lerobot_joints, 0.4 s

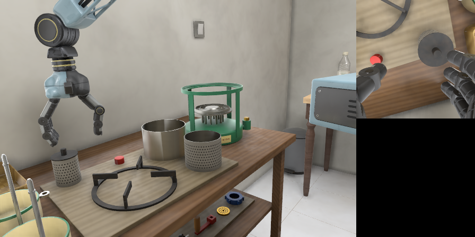R joints -38 56 14 70 -14 56 -31, 643 598 149, 0 0 -100, 8 100 0, 96, tips 0 -61 176, 30 58 178, 0 58 178, -30 58 178. Torso joints 542. Camera -122 626 358, 88 -41 -26, -44 -90 -6
{"j1.pos": -37.7, "j2.pos": 55.7, "j3.pos": 14.5, "j4.pos": 70.0, "j5.pos": -14.3, "j6.pos": 56.2, "j7.pos": -31.2, "grip.pos": 63, "thumb_x.pos": 0.0, "thumb_y.pos": -60.8, "thumb_z.pos": 176.0, "index_x.pos": 30.3, "index_y.pos": 58.2, "index_z.pos": 177.9, "middle_x.pos": 0.0, "middle_y.pos": 58.2, "middle_z.pos": 177.9, "ring_x.pos": -30.3, "ring_y.pos": 58.2, "ring_z.pos": 177.9, "t1.pos": 542.2}

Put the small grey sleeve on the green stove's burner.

{"j1.pos": -39.3, "j2.pos": 56.5, "j3.pos": 14.5, "j4.pos": 68.4, "j5.pos": -14.3, "j6.pos": 57.0, "j7.pos": -30.1, "grip.pos": 63, "thumb_x.pos": 0.0, "thumb_y.pos": -60.9, "thumb_z.pos": 175.4, "index_x.pos": 30.3, "index_y.pos": 58.6, "index_z.pos": 177.9, "middle_x.pos": 0.0, "middle_y.pos": 58.5, "middle_z.pos": 177.9, "ring_x.pos": -30.3, "ring_y.pos": 58.5, "ring_z.pos": 177.9, "t1.pos": 542.2}
